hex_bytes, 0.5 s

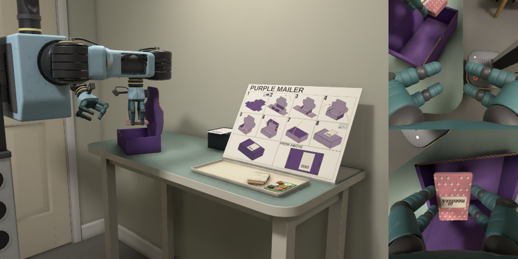R -231 204 1373, -1 100 -1, -28 1 96, 49, tips 19 -32 131, 19 33 131, -19 33 131, -19 -33 131. L -407 205 1451, 53 67 -52, -69 0 -72, 30, tips 19 23 109, 19 -23 109, -19 -23 109, -19 23 109. Base. Camera 1126, 0 17 98, 100 0 0

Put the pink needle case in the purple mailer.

7EA8E38108077F4764B0F800800800800800800800800800800800800800800800800800800BB3800800800800800800800800800800800800800800800
